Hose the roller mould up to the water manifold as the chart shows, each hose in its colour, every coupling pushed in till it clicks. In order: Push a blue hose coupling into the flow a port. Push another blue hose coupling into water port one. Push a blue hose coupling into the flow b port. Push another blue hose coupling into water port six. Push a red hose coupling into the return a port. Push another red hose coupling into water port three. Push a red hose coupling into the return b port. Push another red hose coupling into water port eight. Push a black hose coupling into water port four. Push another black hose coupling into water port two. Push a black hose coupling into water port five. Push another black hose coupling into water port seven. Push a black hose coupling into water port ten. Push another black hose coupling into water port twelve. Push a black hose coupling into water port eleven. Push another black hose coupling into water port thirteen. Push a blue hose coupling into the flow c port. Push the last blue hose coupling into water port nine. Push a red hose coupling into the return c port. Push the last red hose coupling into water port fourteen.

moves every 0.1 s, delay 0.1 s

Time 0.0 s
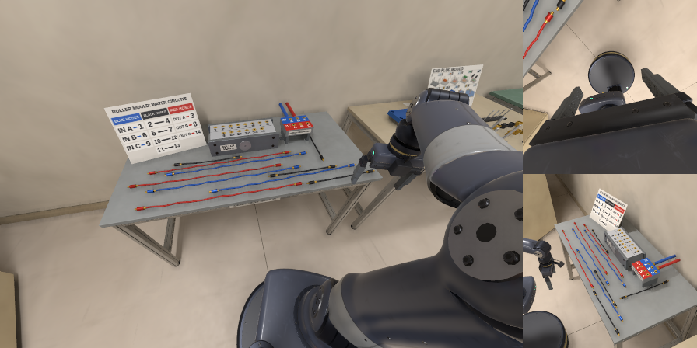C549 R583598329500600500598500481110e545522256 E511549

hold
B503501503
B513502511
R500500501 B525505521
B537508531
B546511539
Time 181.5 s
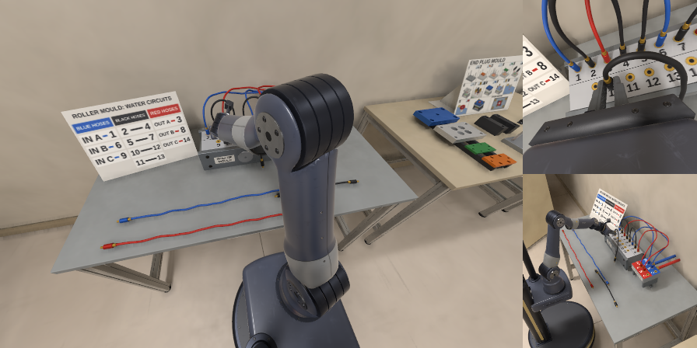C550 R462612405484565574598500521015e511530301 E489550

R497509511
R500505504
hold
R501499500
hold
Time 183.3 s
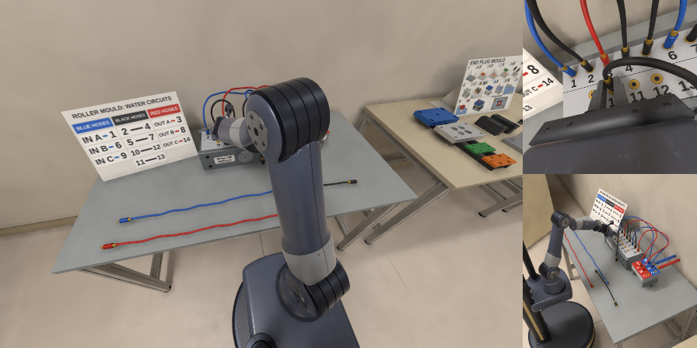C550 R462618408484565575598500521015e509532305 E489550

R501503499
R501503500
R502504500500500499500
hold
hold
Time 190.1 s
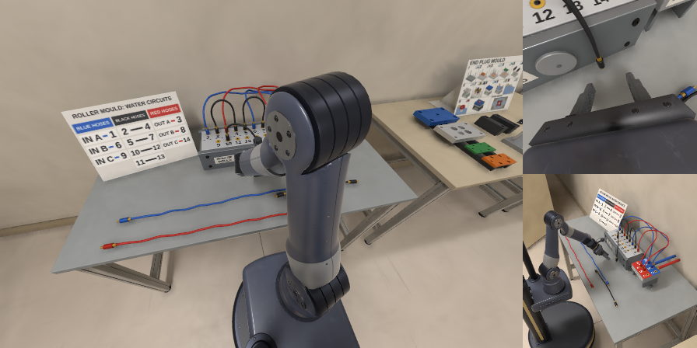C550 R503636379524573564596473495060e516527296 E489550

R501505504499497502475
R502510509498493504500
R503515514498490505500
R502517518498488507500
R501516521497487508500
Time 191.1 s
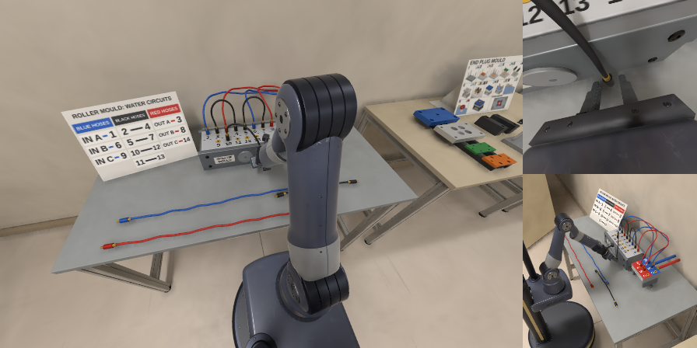C550 R502646395497578563597486521035e519532310 E489550

hold
hold
R501499500
R501499500500500500466
hold
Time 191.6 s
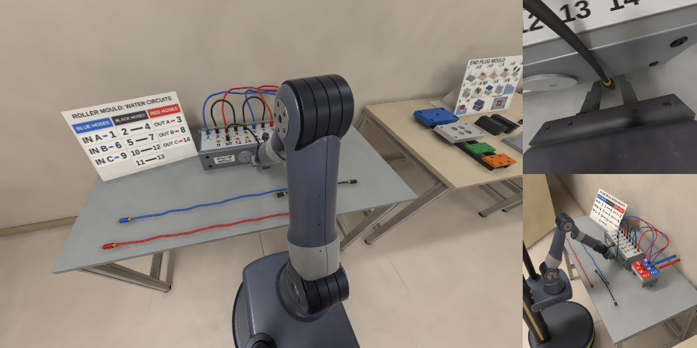C550 R502646395497578563597486521034e519533311 E489550

hold
hold
hold
hold
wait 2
R501488500
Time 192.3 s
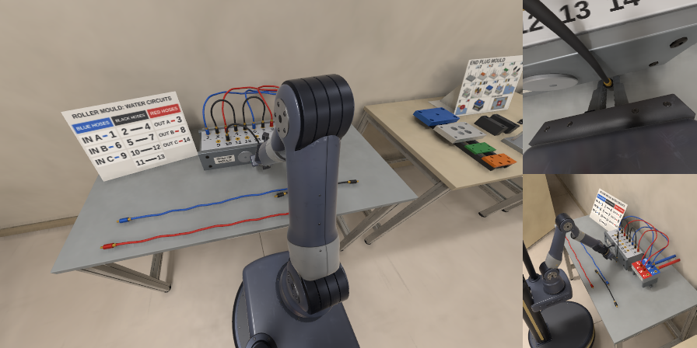C550 R502646395497578563597486521015e519533311 E489550

R501474500
R501461499502500502500
R500453499503500505500
R499448501504500506500
R495444504504499506500
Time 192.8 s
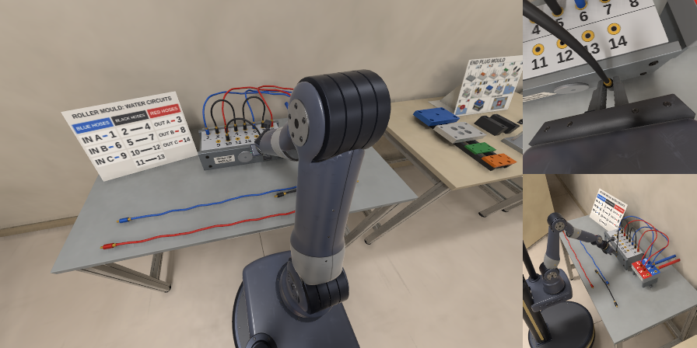C550 R502625396493575566598491520015e524526296 E489550

R487448509504499506500
R479456516504500507500
R468475525503500505500
R463497530502499503500
R470512528
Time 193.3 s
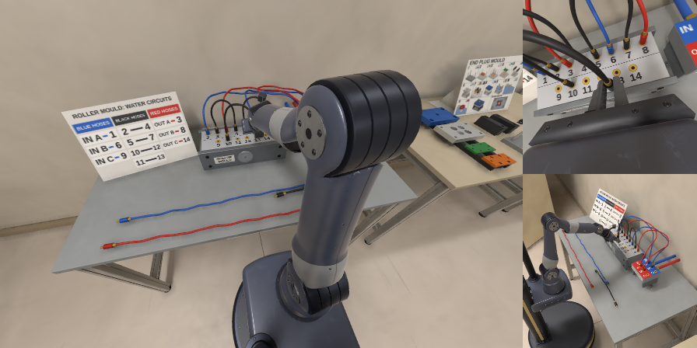C550 R488608406486571569598499521015e522526296 E489550

R482518521501500501500
R492516513
R497512507
R500505502
R501502500
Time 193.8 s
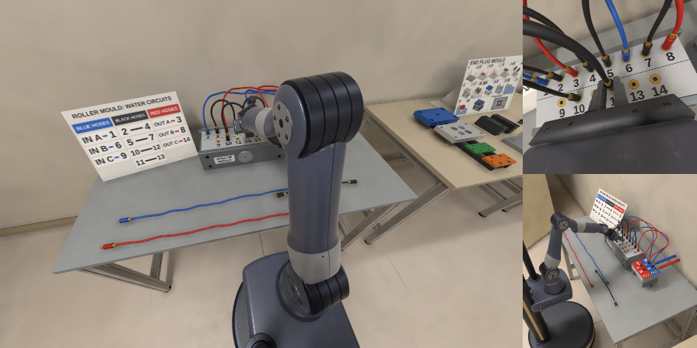C550 R483615413485570570598500521015e518530304 E489550

hold
hold
hold
R501504500
R501508500
R501508500
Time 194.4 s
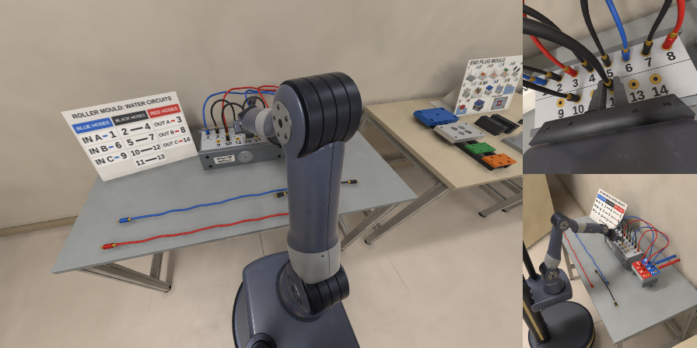C550 R483617413485570570598500521015e518530306 E489550

R500505499
R500504499
R501504499
R501506500
R501507500
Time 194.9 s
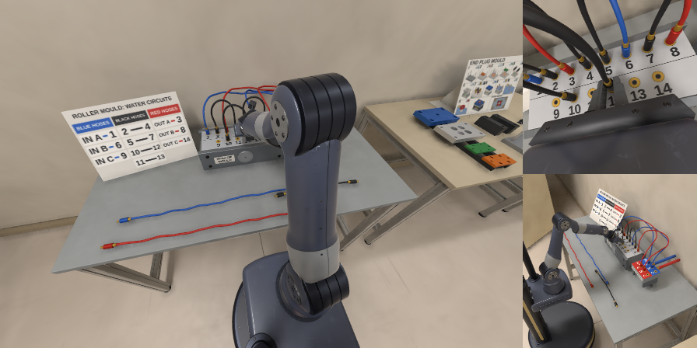C550 R483619413485570570598500521015e517531307 E489550

hold
R501505500
hold
hold
R501509500
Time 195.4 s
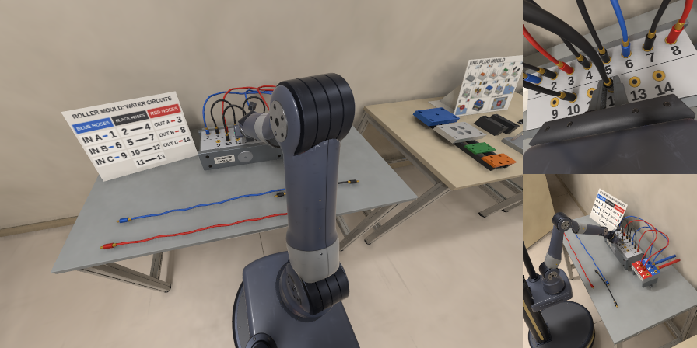C550 R483620413485569570598500521015e517531307 E489550

R501513500
R501516500
R501517500
R501514500
hold
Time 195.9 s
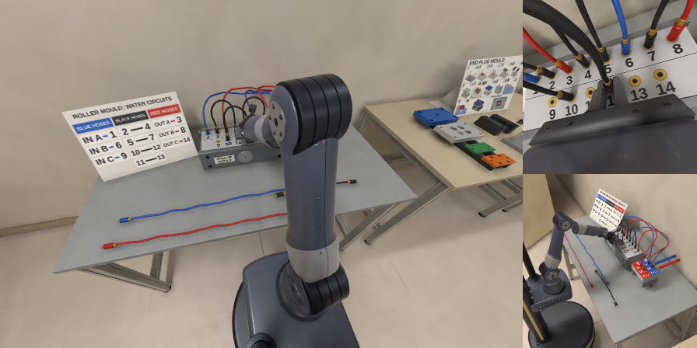C550 R483622413484568572598500521015e517532309 E489550

R501511500
R501508500
hold
hold
hold
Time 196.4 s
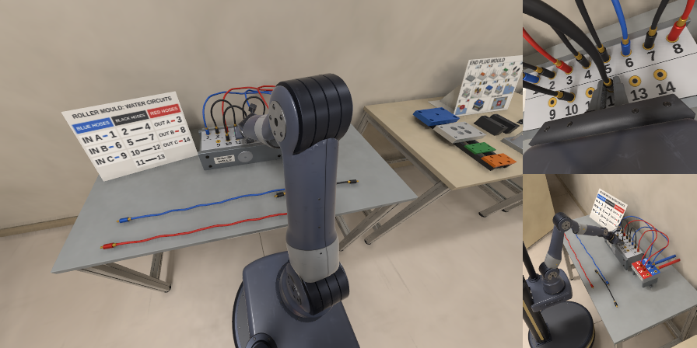C550 R483622413485569571598500521015e517532308 E489550

R501504499
R501501499498500499510
R501500499
R501500499499500500500
hold
hold
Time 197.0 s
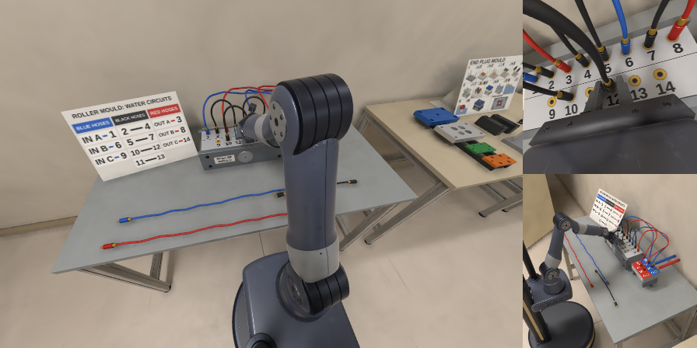C550 R483622413485570570598500521025e517531308 E489550

hold
R503493490
R505485480
R506477472499502500500
R507473468496504499500
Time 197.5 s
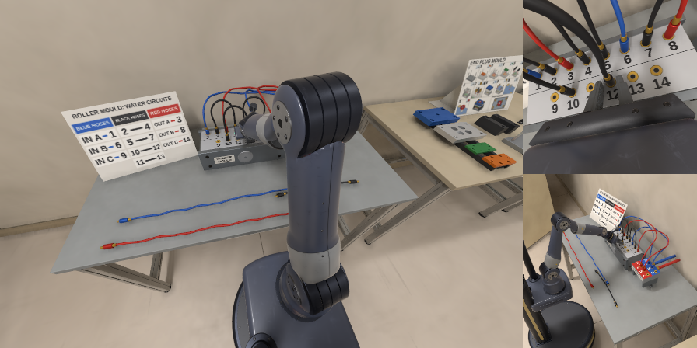C550 R484618407485570570598500521025e520528300 E489550

R507473470492507499500
R506477476489511498521
R505480481487513498500
R504480482486514499500
R505480481486514500500
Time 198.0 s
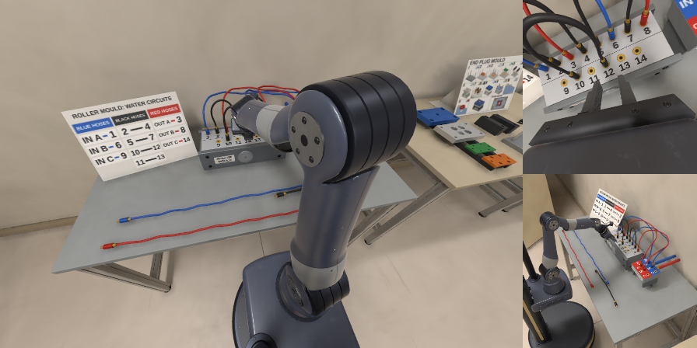C550 R487605394498581558600500503040e522524289 E489550

R507481481486513501500
R510485480487513502500
R513489479487513502500
R516493479486513502500
R519498480486514503500
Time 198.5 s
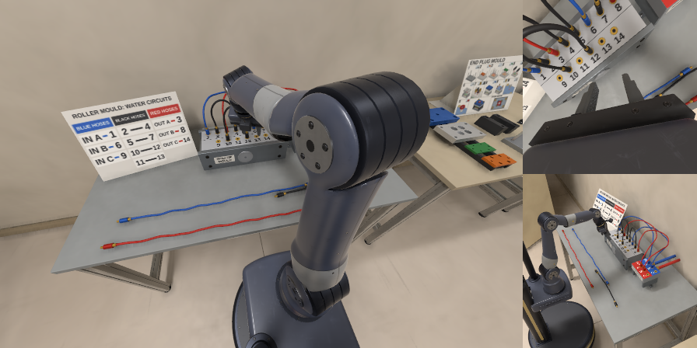C550 R492597383507593535598500479046e524524287 E489550

R520503482487514504500
R521506483488513505500
R521509485488513505500
R522511486488513505500
R521513487488513506500
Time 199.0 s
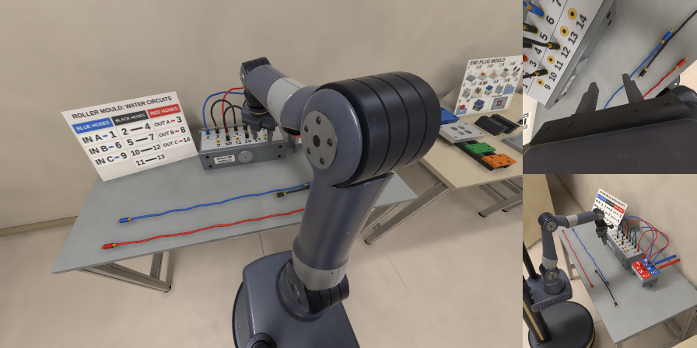C550 R503600374505599511589500455046e526524289 E489550

R521514487488513507500
R521514487489513507500
R521514487490513508500
R521514488490513509500
R520514488490513509500
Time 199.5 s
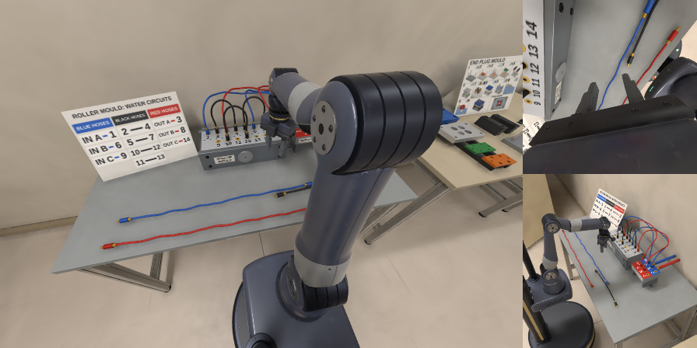C550 R514607367491599490576501435046e530525293 E489550

R520513488491513509500
R520514487491513509500
R520515488491513510500
R519515489492512510500
R519516489493512511500
